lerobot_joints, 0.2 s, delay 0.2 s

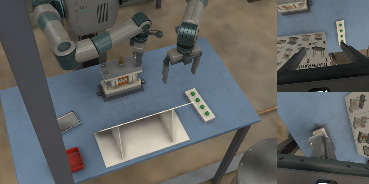R joints 102 3 -79 98 -77 100 -140, 485 103 1082, 0 0 -100, 84 -54 1, 12. L joints 122 24 -109 66 118 -98 39, 700 196 1191, 0 0 -100, 0 100 0, 128. Torso joints 671. Base. Camera 1532 -394 2420, -53 26 -81, 39 92 3
{"right_j1.pos": 101.6, "right_j2.pos": 3.0, "right_j3.pos": -78.9, "right_j4.pos": 98.3, "right_j5.pos": -77.2, "right_j6.pos": 99.9, "right_j7.pos": -139.6, "right_grip.pos": 9, "left_j1.pos": 122.1, "left_j2.pos": 23.6, "left_j3.pos": -108.8, "left_j4.pos": 65.8, "left_j5.pos": 118.4, "left_j6.pos": -97.6, "left_j7.pos": 39.3, "left_grip.pos": 100, "t1.pos": 671.4, "forward.pos": 0.0, "left.pos": 0.0, "turn_left.pos": 0.0}

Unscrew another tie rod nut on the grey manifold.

{"right_j1.pos": 101.4, "right_j2.pos": 3.0, "right_j3.pos": -78.8, "right_j4.pos": 98.4, "right_j5.pos": -76.8, "right_j6.pos": 99.8, "right_j7.pos": -139.3, "right_grip.pos": 17, "left_j1.pos": 122.1, "left_j2.pos": 23.6, "left_j3.pos": -108.8, "left_j4.pos": 65.7, "left_j5.pos": 118.4, "left_j6.pos": -97.6, "left_j7.pos": 39.3, "left_grip.pos": 100, "t1.pos": 671.3, "forward.pos": -0.1, "left.pos": -0.2, "turn_left.pos": 0.0}
